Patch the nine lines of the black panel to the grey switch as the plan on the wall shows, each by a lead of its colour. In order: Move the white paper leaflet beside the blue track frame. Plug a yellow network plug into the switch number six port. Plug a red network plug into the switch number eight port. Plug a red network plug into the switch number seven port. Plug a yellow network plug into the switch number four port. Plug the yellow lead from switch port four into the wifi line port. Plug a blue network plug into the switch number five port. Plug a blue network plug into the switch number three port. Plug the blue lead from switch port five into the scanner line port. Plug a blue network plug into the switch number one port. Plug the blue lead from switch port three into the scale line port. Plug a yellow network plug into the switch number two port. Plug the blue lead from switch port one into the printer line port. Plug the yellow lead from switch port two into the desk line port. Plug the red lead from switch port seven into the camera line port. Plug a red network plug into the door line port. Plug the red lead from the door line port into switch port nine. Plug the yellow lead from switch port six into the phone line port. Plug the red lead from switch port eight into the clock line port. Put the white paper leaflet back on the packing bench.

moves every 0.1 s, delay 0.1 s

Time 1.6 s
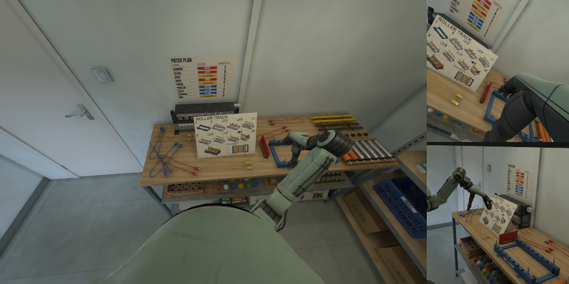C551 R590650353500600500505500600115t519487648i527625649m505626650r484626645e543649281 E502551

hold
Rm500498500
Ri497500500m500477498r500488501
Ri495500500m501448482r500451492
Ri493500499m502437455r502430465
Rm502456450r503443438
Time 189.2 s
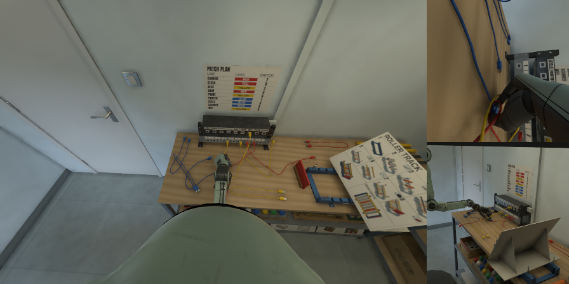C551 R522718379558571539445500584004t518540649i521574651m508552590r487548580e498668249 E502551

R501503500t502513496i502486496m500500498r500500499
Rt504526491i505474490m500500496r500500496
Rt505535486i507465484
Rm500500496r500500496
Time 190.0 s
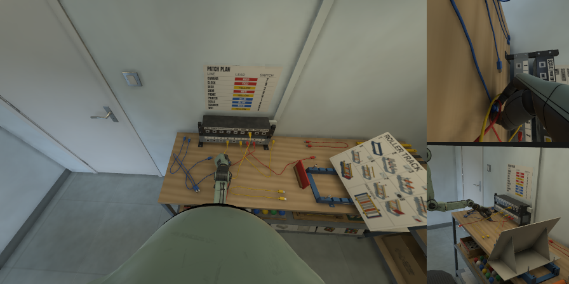C551 R522718379558572539445499584000t517543649i521571651m508553582r487548573e498668249 E502551

R500473500t505523492i505475491m500500496r500501497
R500470500t504516495i503482494m500500497r500501497
R500475501m500501497r500501497
R500483501r500501498
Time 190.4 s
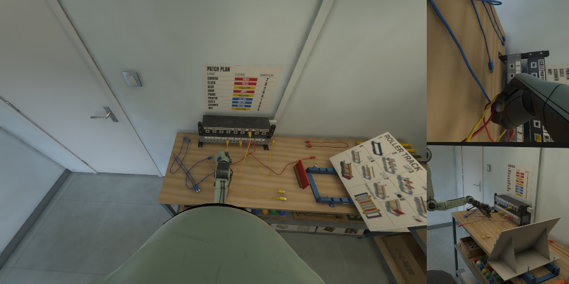C551 R522708379558572539445500584000t517543649i525571652m508553578r487550569e498668248 E502551

Rt504517495r500502499
R500499500
hold
hold
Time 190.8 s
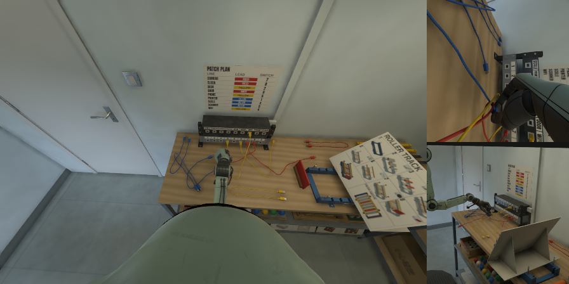C551 R522704379558572538445500584001t517542649i521571651m508554576r487552567e498667249 E502551

hold
hold
hold
hold
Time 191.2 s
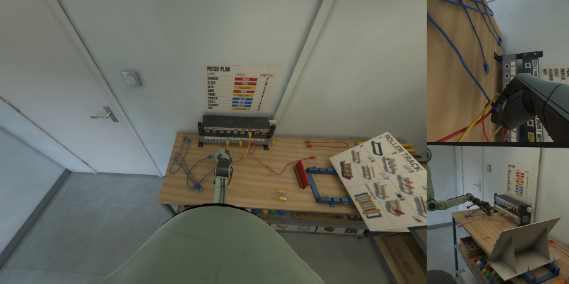C551 R522704379558572538445500584001t517542649i521571651m508554576r487552567e498668249 E502551

hold
hold
hold
R501492502500498500500
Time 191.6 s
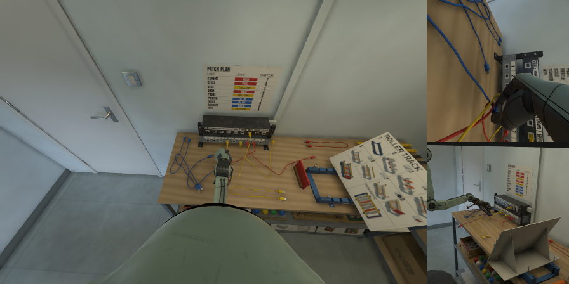C551 R522704379558572538445500584001t517542649i521571651m508554576r487552567e498668249 E502551

R502486503500496499500
R503487507501492499500t504520494i503481493
R505493510502488498500t504518495i503482494
R507494513502485498500t504520494i503481493
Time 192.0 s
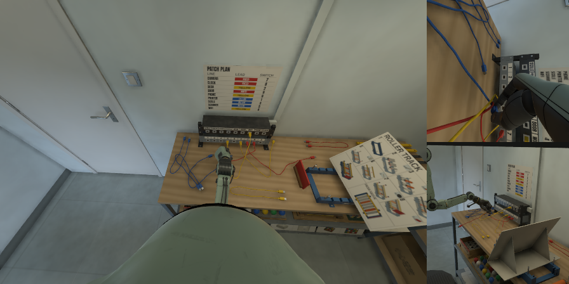C551 R523700381556571543440500580001t517542649i521571651m508554576r487552567e499667250 E502551

R509494515502483498500t504523492i504478491
R509494515501483499500t504526491i504474490
R509495515501483499500t505529489i504472488
R510496515501482499500t506532487i505469486
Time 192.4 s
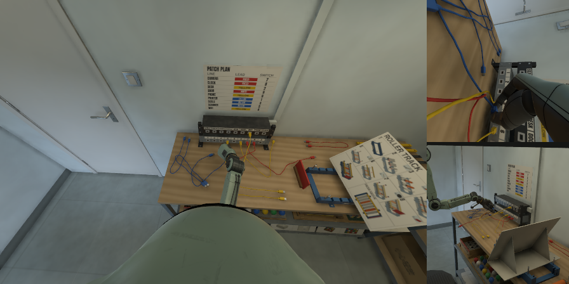C551 R526697387546568557422500563001t517542649i522570651m508554576r487552567e502667257 E502551

R510498516501482500500t507534485i506466484
R510501517501483500500t507533486
R511503517501483500500
R511503516501483500500
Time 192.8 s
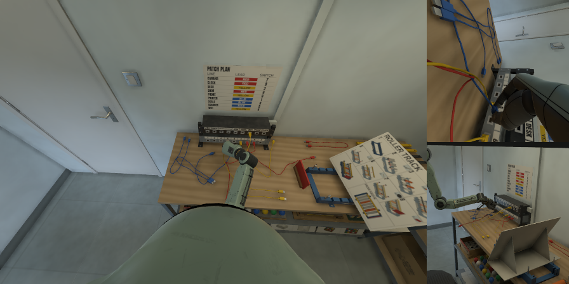C551 R529696395530566569408500540000t515543649i522571651m508554576r487552567e508664268 E502551

R510502514500484500500
R508506511500487500500t508530488i505469486
R505511510500490500500t509533486i506466484
R503516508500494500500t508527490i504472489r500500499
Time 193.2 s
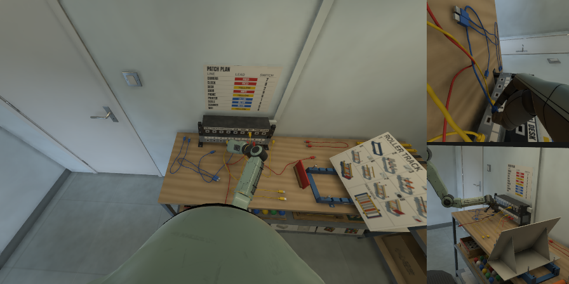C551 R533698401512565575401499517000t516543649i522571651m508554576r487552567e517658281 E502551

R501516507500497500500t507523492i502476491
R500510503t506516495i502482494m500501499
Rt506519493i504478492
R500500499t504518494i503479493
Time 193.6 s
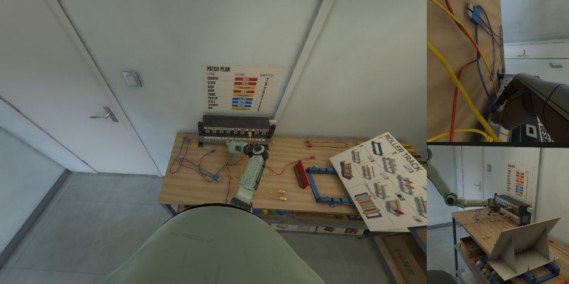C551 R534704404508565576401499511001t518543649i521572651m508554575r487552567e520655286 E502551

R500500500t503517495i503481494
Rm500499501
Rr500500501
hold
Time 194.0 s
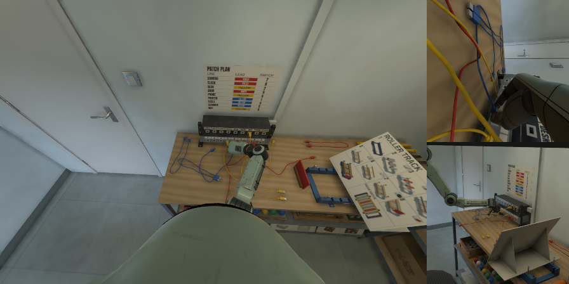C551 R534704405508565576401499511002t518542649i522571651m508554575r487552567e520655286 E502551

hold
hold
hold
hold
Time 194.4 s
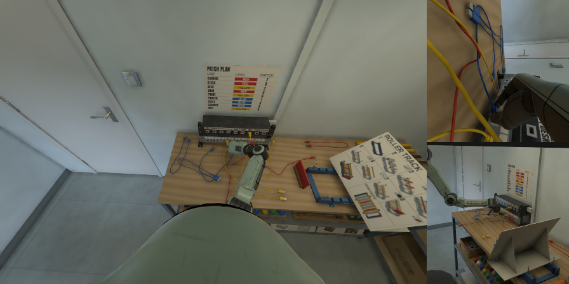C551 R534704405508565576401499511001t518542649i522571652m508554576r487552567e520655286 E502551

hold
hold
hold
hold
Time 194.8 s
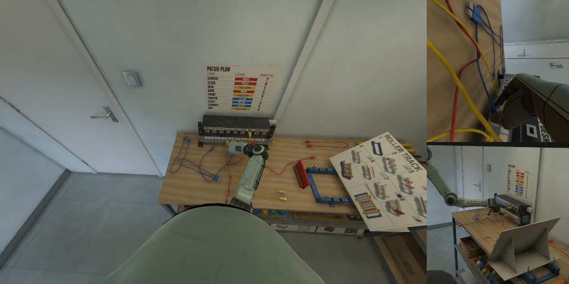C551 R534704405508565576401499511001t518542649i522571652m508554576r487552567e520655286 E502551

R502501502500500503500
R504501505500499506500
R504501506500499507500
R504500506501500506500
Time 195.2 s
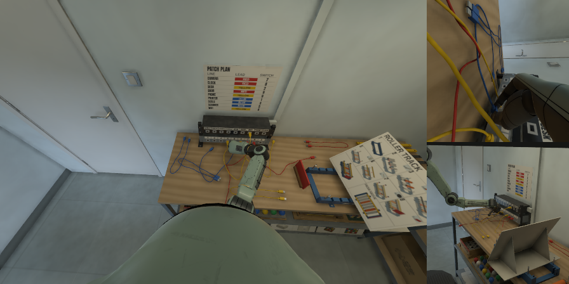C551 R534705406505565576401495510001t518542649i522571652m508554576r487552567e522654288 E502551

R502500504500500504500
R501499504500500502500
R500500505
R500501506
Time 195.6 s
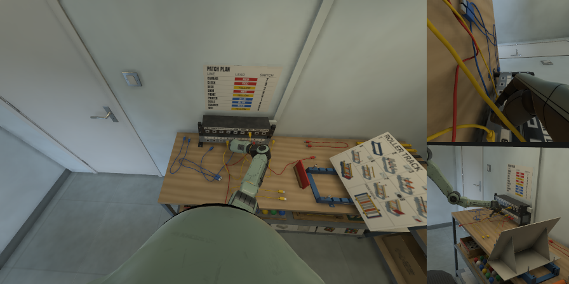C551 R535704408500565576401488510001t518542649i522571652m508554576r487552567e525651291 E502551

R501500507500499500500
R501500506t502517494
R501500506500498500500
R501500506500498500500t502520493i503478492
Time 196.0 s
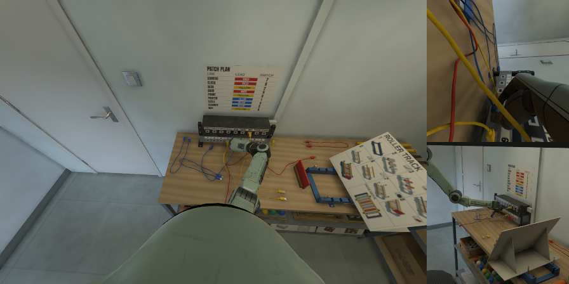C551 R535705410499565576401488509001t518542649i522571652m508554576r487552567e526649294 E502551

R501500505t503523492i504475490
Rt503526490i504472488
Rt503529489i503470487
Rt503532487i502467485
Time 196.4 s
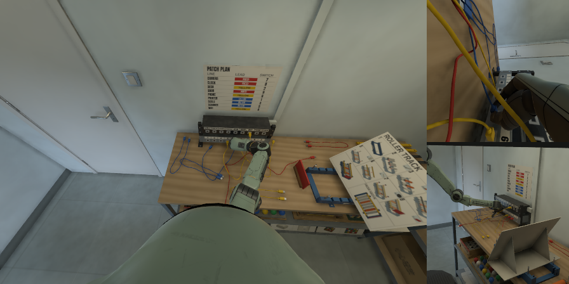C551 R535705412497565576401488507001t519542649i525570651m508554576r487552567e527647297 E502551

Rt503534486i502466484
Rt504534486
hold
hold
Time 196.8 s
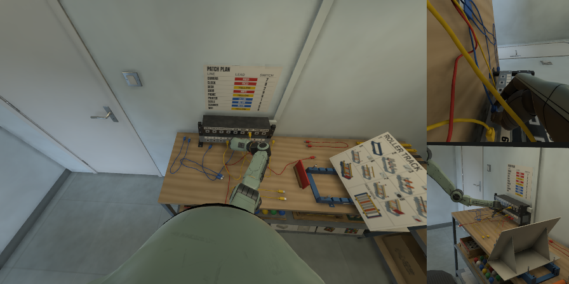C551 R535705412497565576401488507000t518543649i523570651m508554576r487552567e527647297 E502551

R502501505501497500500t506539482i506462480
R502501508501495500500t507543479i507457476
R502501509500496499500t507544478
R503501511500497499500i508457476
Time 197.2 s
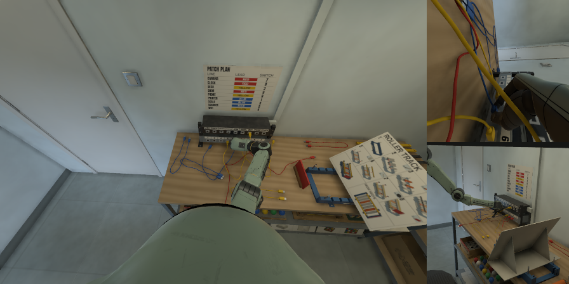C551 R536705413494565576401487503000t518543649i522570651m508554576r487552567e530644300 E502551

R503501512501497500500i508456475
R502501512501497499500
R502500512501499499500
hold
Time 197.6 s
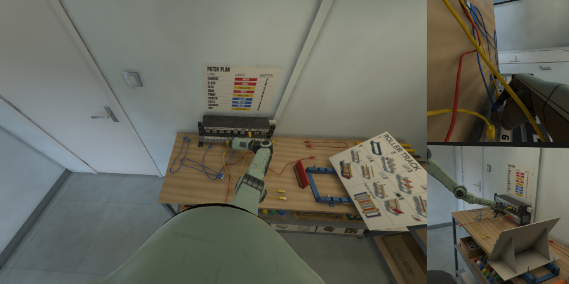C551 R536705414490565576401487498000t519544648i522571651m508554576r487552567e533640306 E502551

hold
R500501506t505533486i506464484
R500501499t501511497i502487496
R500500498t500499500i501500500
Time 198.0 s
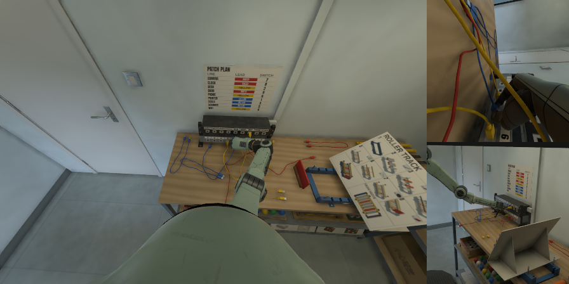C551 R536705414491565576401488498000t519545648i522572651m508554576r487552567e532640304 E502551

R500500498
Rt500499500i500500499
R500501497
R499501491t500498499i499502499
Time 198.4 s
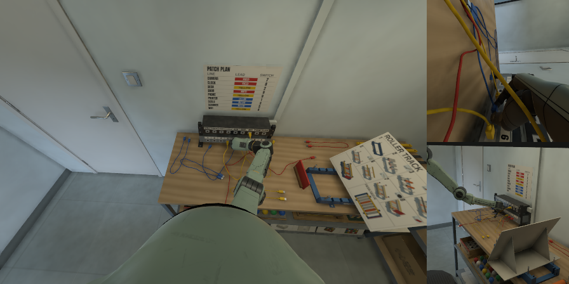C551 R536705412491564576401488499003t518542649i522574652m508554576r487552567e531642302 E502551

R497500485t501495499i499504499m500499503r500498503
R497500484t501494500i498502499m500500505r500497507
R498500488t501497501i499500500m500497507r500497508
R499500494i500498500m500499508r500499507
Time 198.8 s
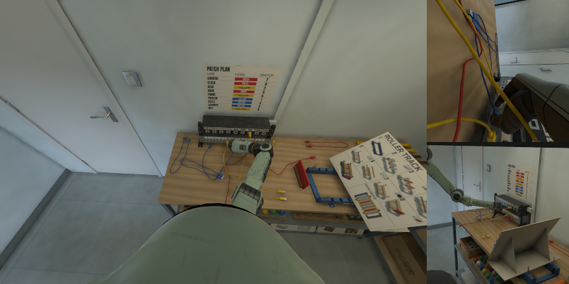C551 R535705407491564576401488499009t519538648i521578650m508553579r487550571e529647296 E502551

Rm500501505r500499505
Rm500502504r500500503
R500500500t500503500i500497500m500501504r500500502
Rt500506500i500494500
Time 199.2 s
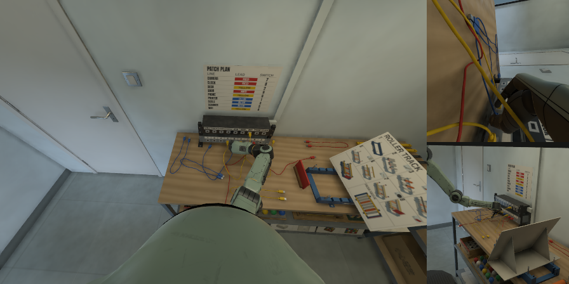C551 R535705405491564576401488499009t519537649i521576650m508553586r487548579e528648294 E502551

hold
Rt500506500i501494500
Rt500505500i501494500
Rt500505500i501494500
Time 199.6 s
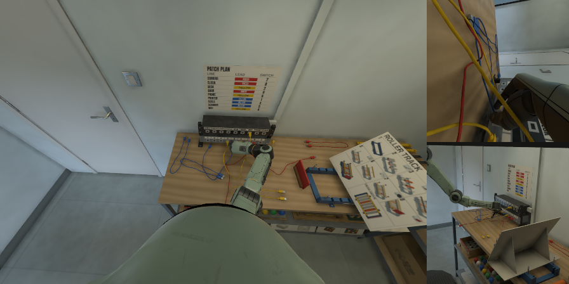C551 R535705406491564576401488498000t519543649i521570651m508553589r487549580e528648294 E502551

R500500501t500506500i501494500
R501500508t500506500i501494499
R503500515t500502499i501493498
R504499518t500511497i501490497
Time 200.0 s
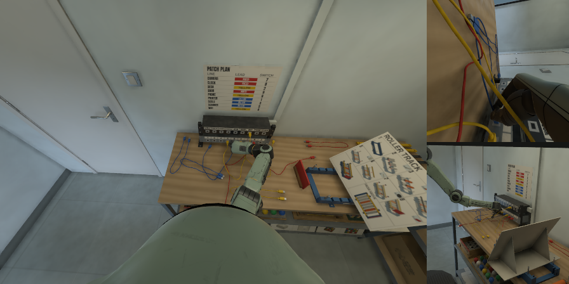C551 R535705407491564576401488498000t520547650i522566651m508553589r487549580e529647296 E502551

R504499520m500499498r500500498
R503501516t499512496i501488496
R503501516t498512496i502485495m500500497r500500497
hold
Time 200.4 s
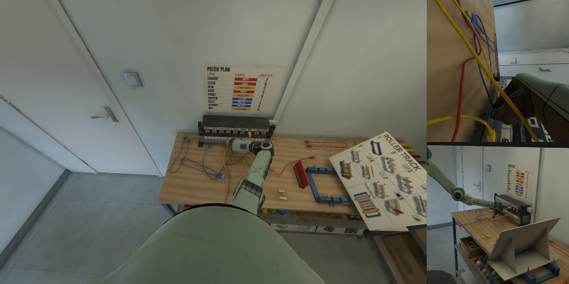C551 R536705410490565575401487498000t522548650i522569652m508552588r487549578e531644301 E502551

R503502516t498513496i502482495m500500498r500500498
Ri502481494m500500498
Rt498514495i503480494r500501498
Rt499515494i504479493
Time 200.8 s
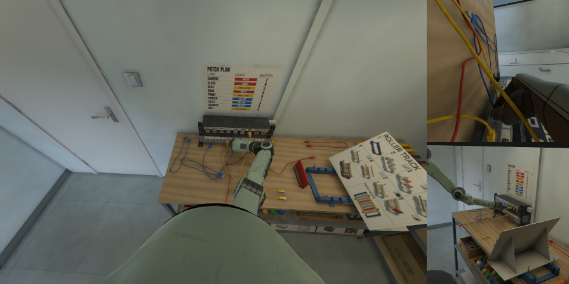C551 R536705411490565575401487497000t522549649i521569652m508552585r487549576e532643302 E502551

Rt499516494i504478493m500500499
R502502514
R500503506t497510496i501484494m500500501r500499501
R497503499t496498498i499498498m500500504r500499504
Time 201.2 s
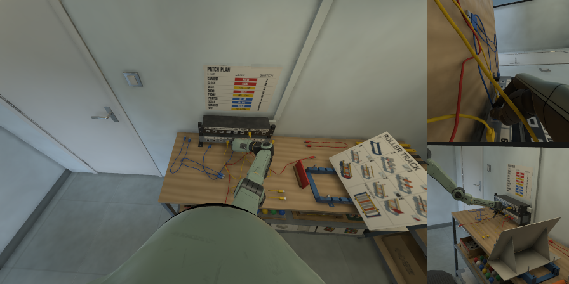C551 R536705411490565575401487498000t524549649i523569652m508553584r487550574e531643302 E502551

R497503497t496491499i498507499m500500505r500499505
R498501497t498500500i500497499m500500504
R499496493500501500500t499498501i500499499r500500502
R499492488499502499500t499497500i499501499
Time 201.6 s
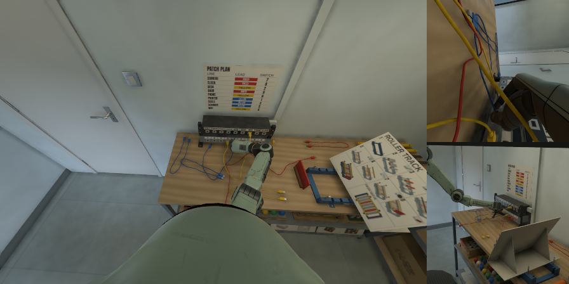C551 R535705407491564576401488498000t520543648i522571651m508552589r487548579e529647296 E502551

R496495484496506498500t500492500i499508500
R493500481494510498500t500499500i500501500
R490504481494513497500t500498500i500501500
R489506483494515497500t500496500i499504500
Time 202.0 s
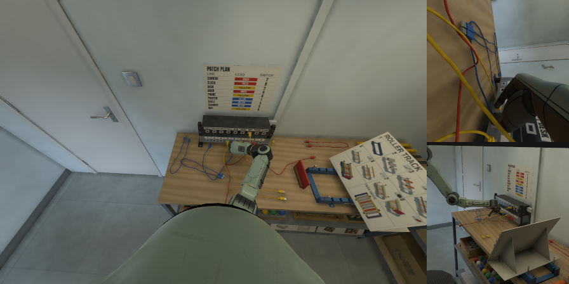C551 R534704401499569573401490508005t519539649i521573650m508553589r487548580e523654286 E502551

R489505485494517497500t500492500i499509500
R489503487494517497500t500493500i499508500
R489498488495517497500
R488493488495517498500t500498500
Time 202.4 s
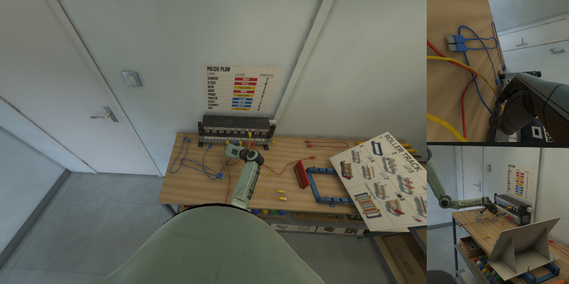C551 R530706394519575563406497533014t519533649i520579650m508553589r487548580e512662274 E502551

R487489488495516498500
R488487489495516498500
R488486490495517498500
R487485490495517498500
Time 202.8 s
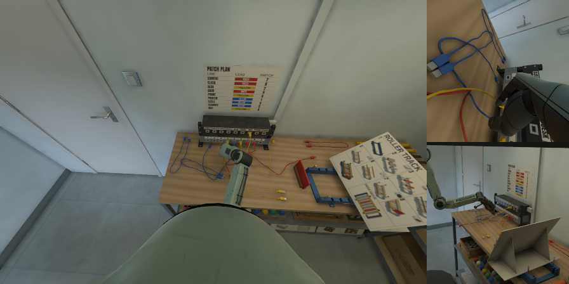C551 R525702388537578550417503556016t519531649i520581650m508553589r487548580e505665265 E502551

R486487490496517499500
R485489490497518499500
R483491489498518498500
R482494487499518498500
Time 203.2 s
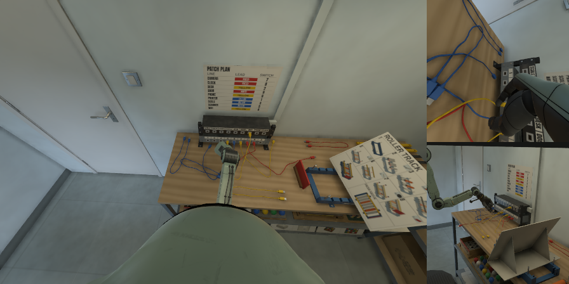C551 R520696383550580533435509575016t519531649i520581650m508553589r487548580e501666262 E502551

R482497487500518499500
R483498488500518499500
R484501488500517498500
R485503488501517497500
